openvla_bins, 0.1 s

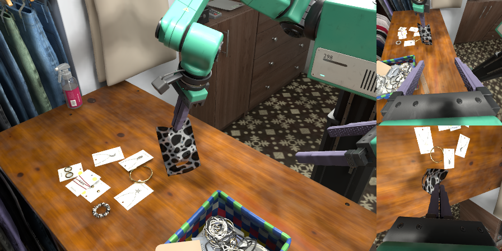R -27 -4 760, -24 64 73, -48 -73 49, 2. L 226 32 539, -44 10 90, 78 -46 43, 80. Camera 602, -2 -80 -60

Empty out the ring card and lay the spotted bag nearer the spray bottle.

128 128 129 128 128 128 0 128 128 128 128 128 128 255
